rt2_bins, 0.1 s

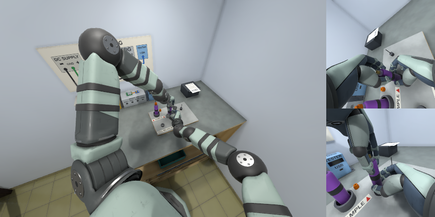R 513 316 43, 11 86 -50, 99 -12 0, 17, tips 13 24 104, 20 53 105, 5 54 104, -8 36 47. L 513 318 99, 0 0 -100, -99 -17 0, 20, tips 16 -23 105, 20 -56 105, 4 -55 106, -9 -36 47. Base. Head 39 47. Camera 116 52 611, 52 42 -74, 63 -78 0

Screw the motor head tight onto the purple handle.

0 128 127 128 128 128 128 250 128 128 128 128 128 128 128 128 128 128 128 128 128 128 128 128 128 128 166 128 132 128 128 125 128 128 124 128 128 128 128 128 128 128 128 128
